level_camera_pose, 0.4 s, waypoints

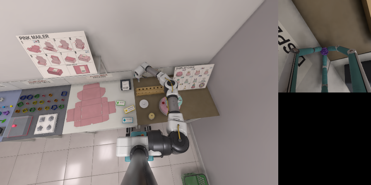R -13 1080 693, -4 94 33, -81 16 -57, 20, tips 0 -17 198, 14 8 199, -14 9 199. Base. Camera 1112, 0 91 42, 100 0 0
R497770423496594533419516443020t500500500i500500500m500500500 B500500500

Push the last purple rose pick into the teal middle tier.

R505756415493594532425516435006t500512496i483491494m517490494
